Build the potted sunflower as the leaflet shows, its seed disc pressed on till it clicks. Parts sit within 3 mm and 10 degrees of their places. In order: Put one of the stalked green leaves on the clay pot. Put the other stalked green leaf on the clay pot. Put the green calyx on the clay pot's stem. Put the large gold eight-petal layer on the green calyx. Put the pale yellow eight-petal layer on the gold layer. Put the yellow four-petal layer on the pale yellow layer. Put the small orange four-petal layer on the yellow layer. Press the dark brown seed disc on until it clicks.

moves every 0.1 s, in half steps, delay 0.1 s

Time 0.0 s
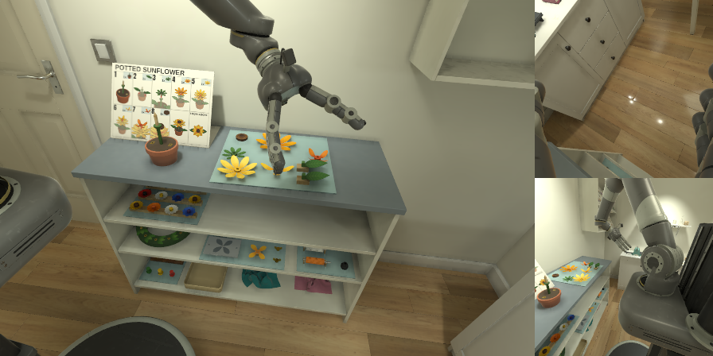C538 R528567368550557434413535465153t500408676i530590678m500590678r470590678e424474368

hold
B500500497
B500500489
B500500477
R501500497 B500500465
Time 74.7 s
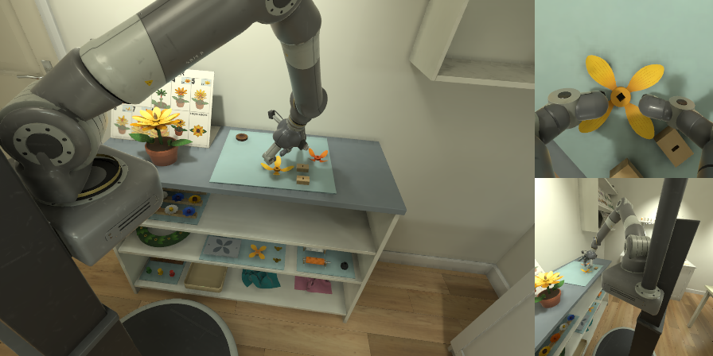C538 R517636455476592532571494570028t500473658i530625657m500524660r470625657e500502373

hold
R500500500
hold
R500508500
R501516502
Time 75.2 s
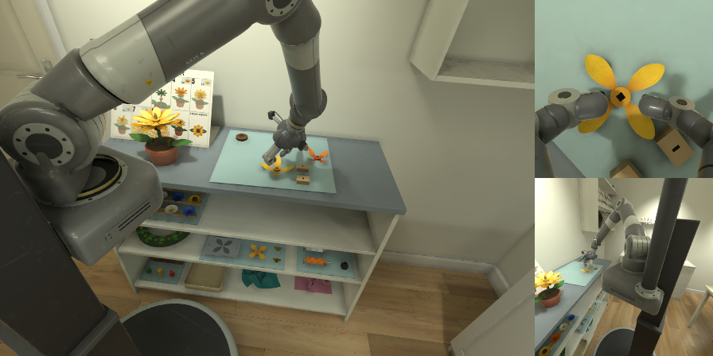C538 R517637455477592532571494570028t500473658i530625657m500524660r470625657e500502373

R501526502497500499500
R501530502
R501530502500500500500
R502526499
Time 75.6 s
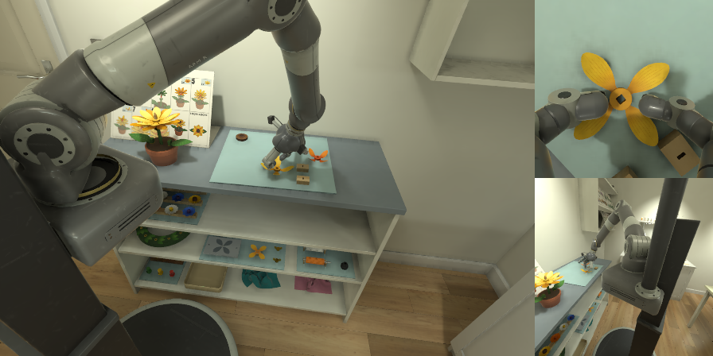C538 R517643456477592531571495570028t500473658i530625657m500524660r470625657e502507376

R499522498
R498516501
R500510500
R500506500
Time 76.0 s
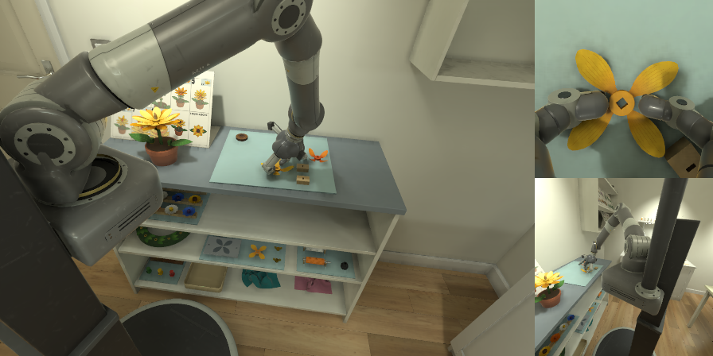C538 R517647456477592531571495570028t500473658i530625657m500524660r470625657e503509376

hold
hold
Rt500504500m500496500
Rt500505500m500495500
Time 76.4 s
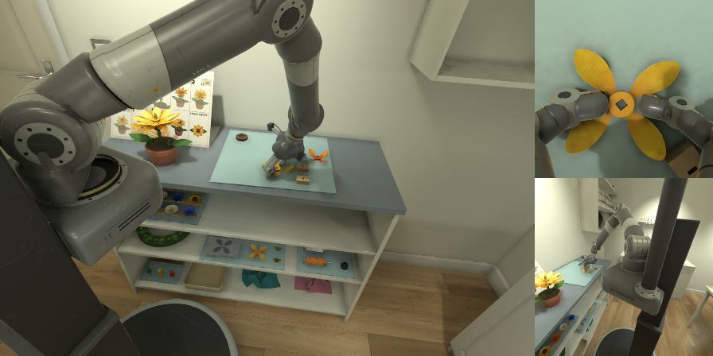C538 R517647456477592531571494570026t500474658i530625657m500523660r470625657e503509377

Rt500505500
Rt500504500m500495500
Rt500498500m500499500
Rt500500499i500498502m500497499r500498502
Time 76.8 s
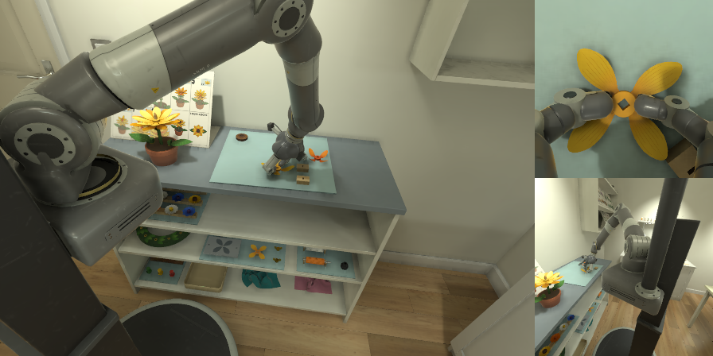C538 R517647456477592531571494570019t500478658i530625657m500519660r470625657e503509377

Rt500501498i500494505m500496497r500494505
R500500500i500493506r500493506
R500496500t500503499i500493506m500495498r500493506
R500492500i500492506r500492506
